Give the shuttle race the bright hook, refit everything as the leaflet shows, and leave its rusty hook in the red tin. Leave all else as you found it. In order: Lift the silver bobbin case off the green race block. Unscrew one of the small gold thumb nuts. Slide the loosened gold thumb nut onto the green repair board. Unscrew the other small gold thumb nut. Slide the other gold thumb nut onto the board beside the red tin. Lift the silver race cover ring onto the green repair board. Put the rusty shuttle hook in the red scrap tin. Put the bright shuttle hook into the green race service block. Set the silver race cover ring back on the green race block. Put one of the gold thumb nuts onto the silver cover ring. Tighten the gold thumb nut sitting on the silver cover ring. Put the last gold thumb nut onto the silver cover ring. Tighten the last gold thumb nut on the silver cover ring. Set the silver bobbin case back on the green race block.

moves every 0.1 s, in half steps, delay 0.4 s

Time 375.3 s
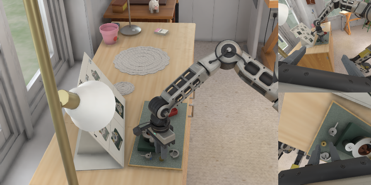C536 R502747494500600500454500589026e561661521 L515694380499527596589544488110e568726315

R493476563500608500500e515498515
R493478563500608500500e510492506
R493480560500608500500e507490501
R493486556500608500500e504498503
R494490548500608500500e501506506
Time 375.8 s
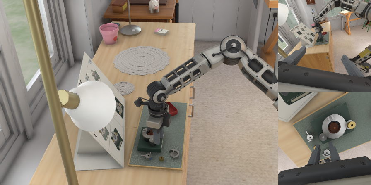C536 R500739507500600500548500588026e566660525 L515694380499527596589544488110e568726315

R495494541500608500500e499504503
R497498533500600500500e498498496
R497500524500584500500e495498496
R499502514500556500500e496504502
R499502507500526500500
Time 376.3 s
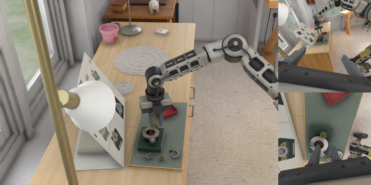C536 R499735522500600500600500507026e568659527 L515694380499527596589544488110e568726315

hold
R500500500
hold
R500506500501498497500
R499518498
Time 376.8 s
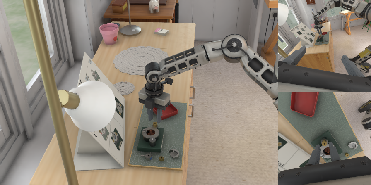C536 R498735527500600500585500447026e567659527 L515694380499527596589544488110e568726315

R499526498
R502524499500498500500
R500518500
R500516500
R500510500
hold
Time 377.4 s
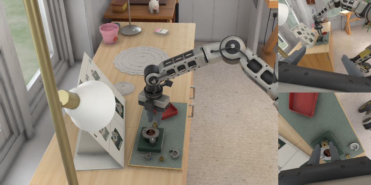C536 R498738527501600500585499447026e566660526 L515694380499527596589544488110e568726315

hold
R500500500500500500474
hold
hold
hold
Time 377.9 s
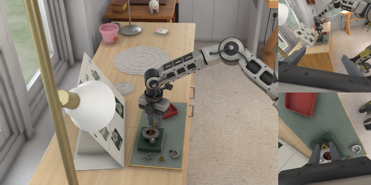C536 R498741527501600500585500448026e566662527 L515694380499527596589544488110e568726315

R500500500500492500500
R500500500500458500500
R500500500500418500500
R500500500500398500500
R500500500500394500500e506518515
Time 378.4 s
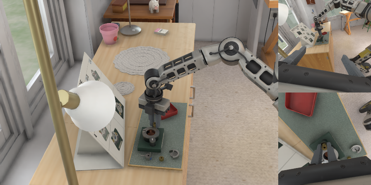C536 R498741527500600500586500448015e566662527 L515694380499527596589544488110e568726315

R500500500500394500500
R500500500500394500500
R500500500499394498500
R498500501499394498500
R498500501500394500500
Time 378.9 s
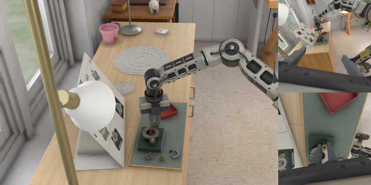C536 R498741527500600500597500524015e567664529 L515694380499527596589544488110e568726315

R498500501500394500500e504516512
R498500501500394500500
R498500501500394500500
R498500501500394500500
R497500499498394501500
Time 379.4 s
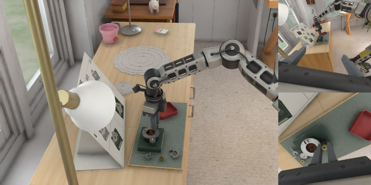C536 R498741527501600500535499594015e567667531 L515694380499527596589544488110e568726315

R497500499497394499500
R497500499499394498500
R499500498500394500500e498496496
R499500498498394501500
R499500498498394501500
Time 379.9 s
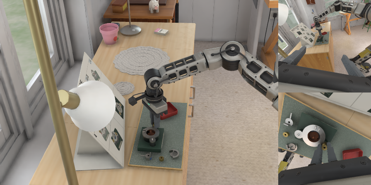C536 R498741528500600501443500582015e568670533 L515694380499527596589544488110e568726315

R500500500499394498500
R500500500499394498500e497492495
R500500500499394498500
R500500500499394498500
R500500500499394498500e499500498
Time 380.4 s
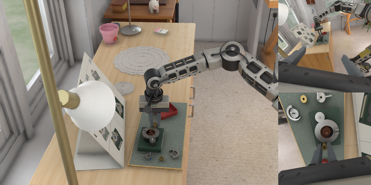C536 R498741528500600501400500499015e568670533 L515694380499527596589544488110e568726315

R500500500499394498500
R500500500499402498500
R500500500500438500500
R500502500500476500500
hold
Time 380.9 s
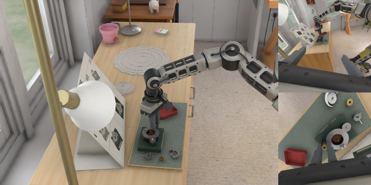C536 R498741528500600500444501417015e568670533 L515694380499527596589544488110e568726315

hold
R501502502500500500510
hold
hold
hold
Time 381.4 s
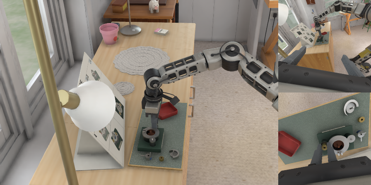C536 R498741528500600500479500402015e568670533 L515694380499527596589544488110e568726315

R499498498500508500500
R499498498500548500500
R500500500500590500500
R500500500500610500500
R500500500500614500500
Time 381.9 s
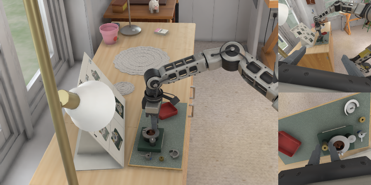C536 R498741528500600500479500402025e568670533 L515694380499527596589544488110e568726315

R500498500500616500500
R500500500500616500500e499490494
R500500500501616502500
R500500500503616501500
R500500500500616500500
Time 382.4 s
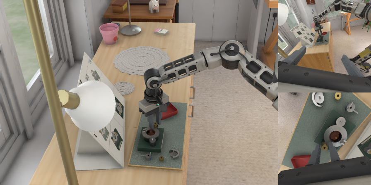C536 R498741528501600500412501452025e567668532 L515694380499527596589544488110e568726315

R500500500500614500500
R500500500500614500500
R500500500500616500500e496488488
R500500500500616500500
R500500500500616500500e501496497
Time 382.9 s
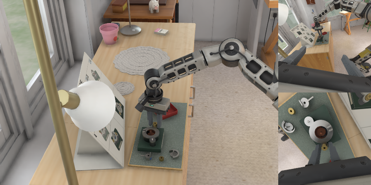C536 R498741528500600500415500553025e566664529 L515694380499527596589544488110e568726315

R500500500503614501500e502502504
R500502500502614499500e501502502
R500500500500616500500e499500498
R500500500500616500500e500500500
R500500500500616500500e502502504
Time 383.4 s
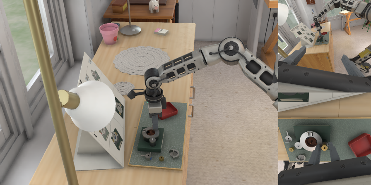C536 R498741528500600500505500600025e565661526 L515694380499527596589544488110e568726315

R500500500500616500500
R500500500502616499500e502500499
R499498498502614499500
R500500500500614500500e501502502
R500498500501616502500e501500502
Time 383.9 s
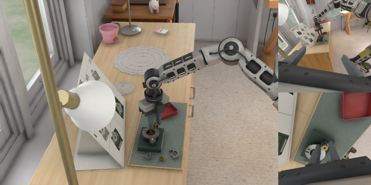C536 R498741528501600500589500545025e565662527 L515694380499527596589544488110e568726315

R501502502500616500500e502504504
R500500500500608500500
R500500500500568500500
R499498498500526500500
R500500500
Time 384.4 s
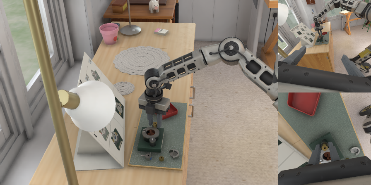C536 R498741528500600500583500444025e566661526 L515694380499527596589544488110e568726315

hold
R500502500500498500475
hold
R500500500
hold
R501500502500492500500e503504505
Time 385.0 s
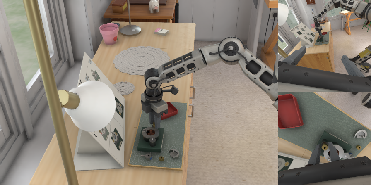C536 R498741528500600500554500416025e565660525 L515694380499527596589544488110e568726315

R501500502500454500500e504510512
R501500502500412500500
R500500500500390500500
R501500502500386500500
R501500502500386500500e507518517
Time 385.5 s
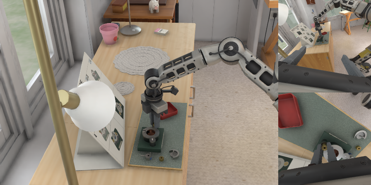C536 R498741527501600500556499417015e565661526 L515694380499527596589544488110e568726315

R501500502500386500500
R499500503500386500500
R498500501500386500500
R498500501500386500500
R498500501500386500500e504518512
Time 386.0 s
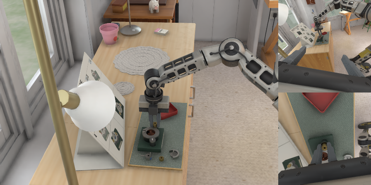C536 R498741527501600500600499496015e567664529 L515694380499527596589544488110e568726315

R498498501500386500500
R498498501499386498500
R498498501499386498500
R498498501500386500500
R498498501498386501500
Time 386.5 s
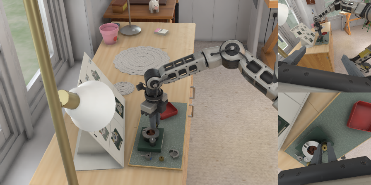C536 R498741527500600501554499584015e568668532 L515694380499527596589544488110e568726315

R498498501498386501500
R498498501498386501500e498492496
R500498500500386500500
R500498500500386500500
R500498500500384500500
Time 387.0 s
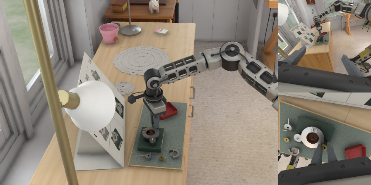C536 R498741528501600500454500589015e568670533 L515694380499527596589544488110e568726315

R500498500499384498500e498498496
R500498500499386498500
R500498500499386498500
R500498500499386498500e499498498
R500498500500386500500
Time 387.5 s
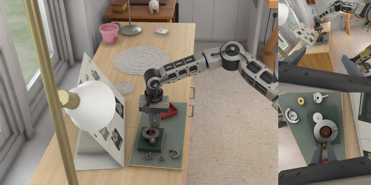C536 R498741528500600501400500505015e568670533 L515694380499527596589544488110e568726315

R500498500500394500500
R500498500500432500500
R500498500500474500500
hold
hold
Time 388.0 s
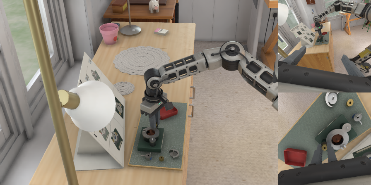C536 R498741528500600500446500416015e568670533 L515694380499527596589544488110e568726315

hold
hold
hold
R500496500
hold
hold
R500496500500500500510
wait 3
R500502500499524498500
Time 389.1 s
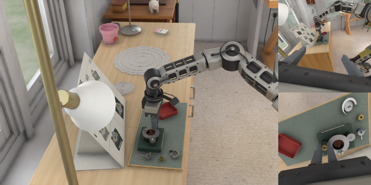C536 R498741528500600500473500404015e568670534 L515694380499527596589544488110e568726315

R500500500500570500500
R500500500500602500500
R500500500500614500500
R501500502500616500500e497492495
R500500500500616500500
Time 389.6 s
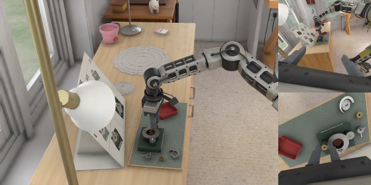C536 R498741528501600500461500408025e568670533 L515694380499527596589544488110e568726315

R502500499500616500500
R500500500502614499500
R500500500500614500500
R500500500500616500500
R500500500500616500500e498490492
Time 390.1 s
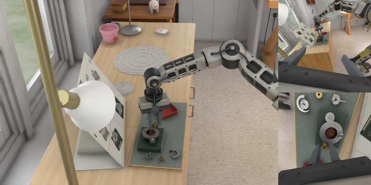C536 R498741528500600500401500487025e567667531 L515694380499527596589544488110e568726315

R500498500503614501500
R501500502502616499500
R500500500500616500500
R500500500501616502500e501494497
R502500499501614502500
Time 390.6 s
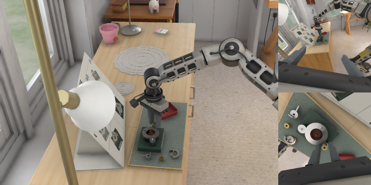C536 R498740528501600500440500580025e566664528 L515694380499527596589544488110e568726315

R500500500500614500500e501502502
R497498499500616500500
R500500500500616500500e499504503
R500498500500616500500e503504505
R501502502500616500500e502504504
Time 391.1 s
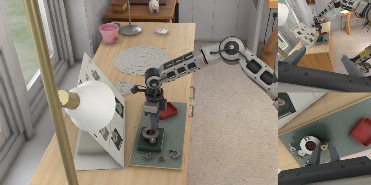C536 R498741528500600500540500592025e566661526 L515694380499527596589544488110e568726315

R500500500502616499500e499498498
R500500500502614499500e499498498
R500500500500614500500e501502502
R500500500500616500500
R500500500500616500500e498492492
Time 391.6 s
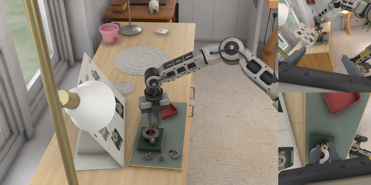C536 R498740528500600500600500510025e566661527 L515694380499527596589544488110e568726315

R500498500500590500500
R500500500500546500500
hold
R500500500
hold
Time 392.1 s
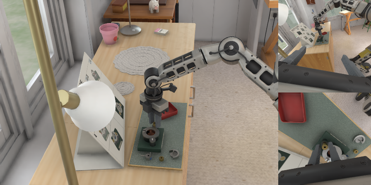C536 R498740528501600500559500419025e565660525 L515694380499527596589544488110e568726315

hold
hold
R500502500
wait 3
R500500500500500500475
hold
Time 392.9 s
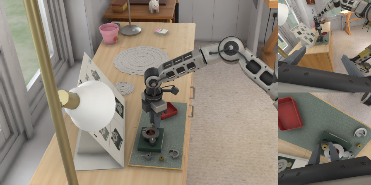C536 R498740528501600500549500413025e565660525 L515694380499527596589544488110e568726315

hold
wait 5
R501500502500474500500
R500500500500430500500
R500500500500398500500
R500500500500388500500
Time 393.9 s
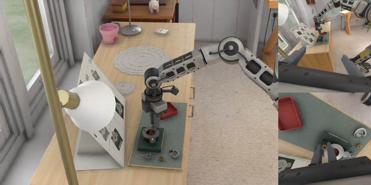C536 R498741528501600500550500413015e565660525 L515694380499527596589544488110e568726315

R500500500500386500500e508520519
R500500500500386500500
R500500500500386500500
R500500500499386498500
R500500500499386498500
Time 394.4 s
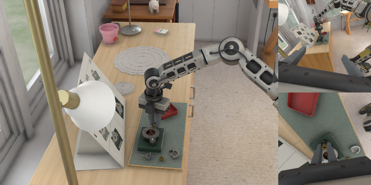C536 R498741528501600500592500460015e566662527 L515694380499527596589544488110e568726315

R500500500499386498500
R500500500500386500500e504516512
R500500500500386500500
R500500500499386498500
R500498500499384498500
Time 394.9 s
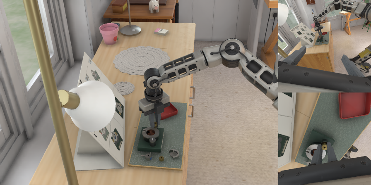C536 R498740528500600501581499559015e567666530 L515694380499527596589544488110e568726315

R500498500499384498500
R500498500500386500500
R500498500500386500500
R500498500499386498500
R500498500499386498500e501494497
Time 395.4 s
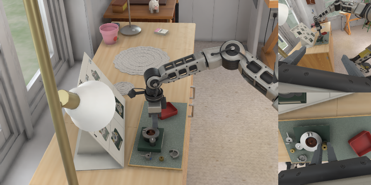C536 R498740528501600501489500599015e568669532 L515694380499527596589544488110e568726315

R500498500497386499500
R500498500499386498500
R502498499499386498500e499498498
R502498499500386500500
R502498499499386498500
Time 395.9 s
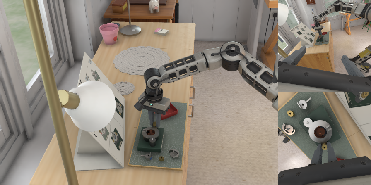C536 R498740528500600501408500540015e568670533 L515694380499527596589544488110e568726315

R502498499499384498500e499500498
R502498499499384498500
R502498499500410500500
R502498499500456500500
hold
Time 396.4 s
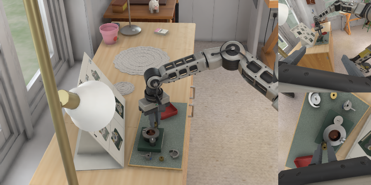C536 R498740528500600500419500441015e568670533 L515694380499527596589544488110e568726315

hold
R502498499499500498510
hold
hold
hold
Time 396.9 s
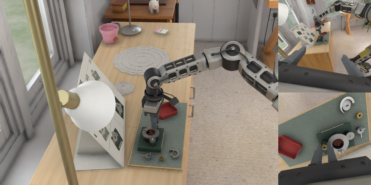C536 R498740528500600500469500405015e568670534 L515694380499527596589544488110e568726315

R500500500500508500500
R500500500500548500500
R500502500501590502500
R500502500503612501500
R500500500500614500500
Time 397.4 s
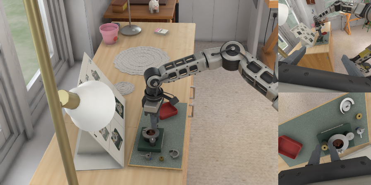C536 R498740527501600500469500405025e568670533 L515694380499527596589544488110e568726315

R498498501500616500500
R500500500500616500500
R500500500500616500500
R500500500500614500500
R501500502500614500500e498490492
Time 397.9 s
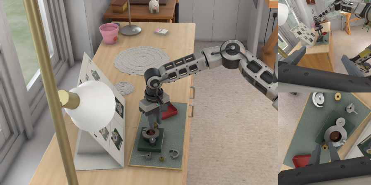C536 R498740527500600500412500452025e568667532 L515694380499527596589544488110e568726315

R500500500501616502500
R500502500500616500500
R500500500502614499500
R500500500502614499500e495490491
R500500500500616500500e500498500
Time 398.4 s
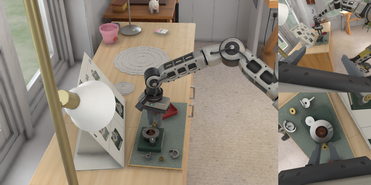C536 R498740528501600500415501553025e567664529 L515694380499527596589544488110e568726315

R500502500500616500500e502504504
R500500500500616500500
R500500500503616501500e500500500
R500500500503616501500
R500502500500614500500e502504504
